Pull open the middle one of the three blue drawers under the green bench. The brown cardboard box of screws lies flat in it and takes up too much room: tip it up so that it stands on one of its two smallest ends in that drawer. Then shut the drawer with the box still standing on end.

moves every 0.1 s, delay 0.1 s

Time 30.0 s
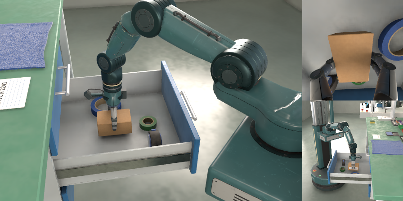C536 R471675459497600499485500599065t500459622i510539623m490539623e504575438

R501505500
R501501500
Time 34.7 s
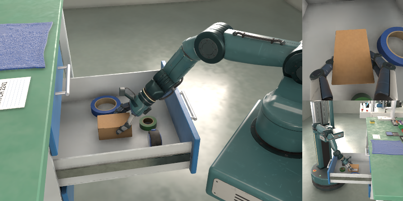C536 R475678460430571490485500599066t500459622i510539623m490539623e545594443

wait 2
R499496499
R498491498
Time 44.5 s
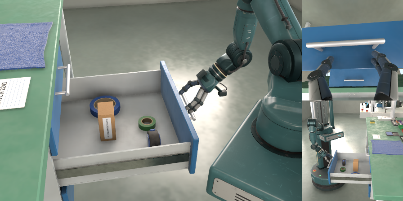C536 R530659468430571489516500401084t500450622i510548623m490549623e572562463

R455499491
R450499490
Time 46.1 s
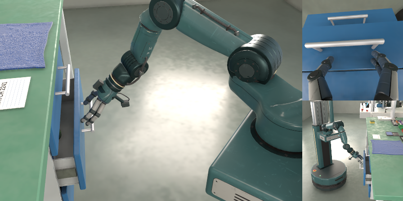C536 R449659452431571488516500401084t500450622i510548623m490548623e514570442

R481498496
R486498497
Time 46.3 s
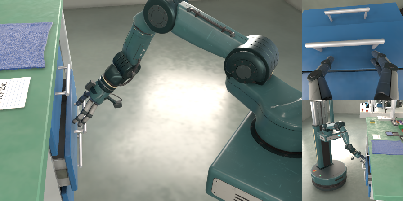C536 R442659451431571489516500401084t500450622i510548623m490548623e510572439

R489498498
R491499498
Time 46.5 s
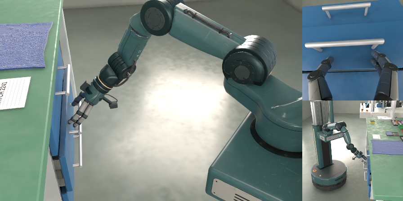C536 R440659451431571489516500401084t500450622i510548623m490548623e509573439

R493499499m500502500
R495498499
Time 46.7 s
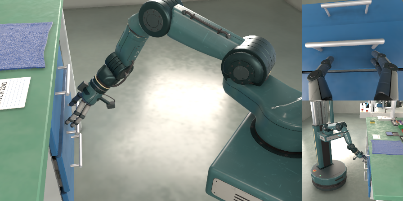C536 R439659450430571489516500401084t500450622i510548623m490548623e508573439

R496498499
R496498499
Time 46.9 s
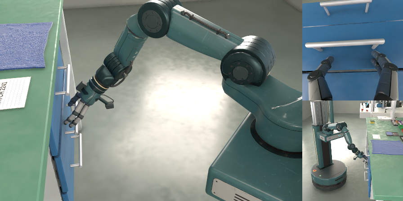C536 R438659450430571489516500401084t500450622i510548623m490549623e508574438

R497499499
R497499499
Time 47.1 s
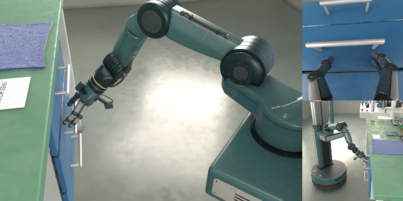C536 R437659450430571489516500401084t500450622i510548623m490549623e508574438

R497499499
hold
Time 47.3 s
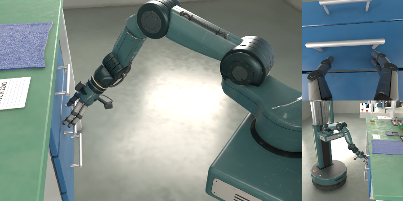C536 R437659450430571489516500401084t500450622i510548623m490549623e508574438

R498498499
R497498498
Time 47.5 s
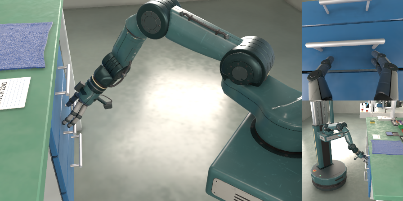C536 R437659450430571489516500401084t500450622i510548623m490549623e507574438

hold
R496499498
Rm500501500
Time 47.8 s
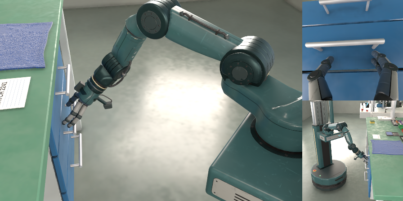C536 R437659450431571489516500401084t500450622i510548623m490549623e507574438

hold
hold
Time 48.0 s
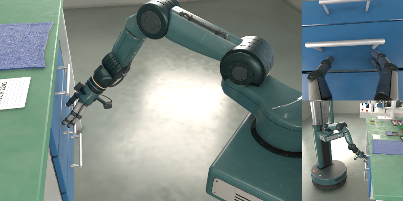C536 R437659450431571488516500401084t500450622i510548623m490549623e507574438

R501496500
R507494501
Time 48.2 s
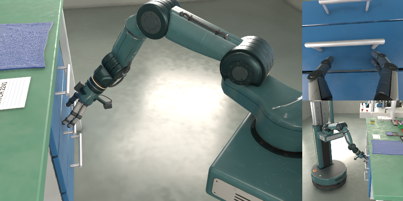C536 R437659450430571488517500401084t500450622i510548623m490549623e507574438

R518491503
R528488505m500499500
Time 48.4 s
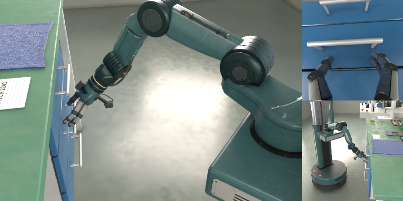C536 R438658450430571489516500401085t500450622i510548623m490550623e508573438

R535485507e525481508
R539484507e529480508
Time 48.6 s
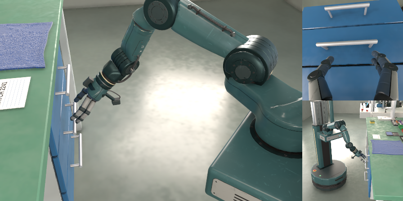C536 R445655452430571489515500401085t500450622i510548623m490550623e512569439

R537484506
R531487505
